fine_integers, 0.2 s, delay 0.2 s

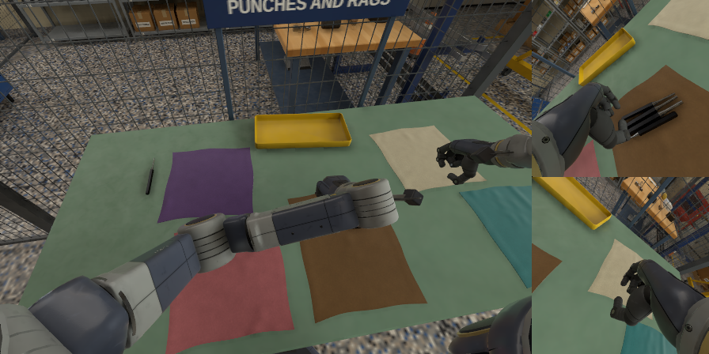R 502 -480 961, -1 1 -100, 99 11 0, 13, tips 17 27 107, 17 67 107, 7 43 74, -10 41 66, -22 39 59. L 423 -182 921, 0 0 -100, -100 -6 0, 13, tips 17 -27 107, 18 -66 108, 6 -44 74, -10 -40 66, -22 -39 60. Base. Head 0 52. Camera 108 -4 1454, 61 0 -79, 0 -100 0
50217,-48011,96125,-20857,-23376,-28,1269,1712,2725,10670,1744,6664,10746,665,4326,7379,-989,4054,6623,-2153,3948,5933,42322,-18170,92069,22917,-21486,90,1255,1698,-2748,10678,1771,-6625,10798,624,-4380,7434,-981,-4002,6599,-2168,-3903,5957,0,0,0,-11,9093

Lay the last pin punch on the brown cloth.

50257,-47924,96165,-20863,-23383,-5,1277,1705,2712,10670,1742,6665,10741,666,4330,7343,-990,4056,6638,-2131,3949,5935,44463,-9544,92779,20224,-24052,11,1273,1679,-2702,10649,1769,-6622,10792,623,-4402,7394,-984,-4002,6604,-2130,-3827,5893,-16,-8,-1,-11,9098
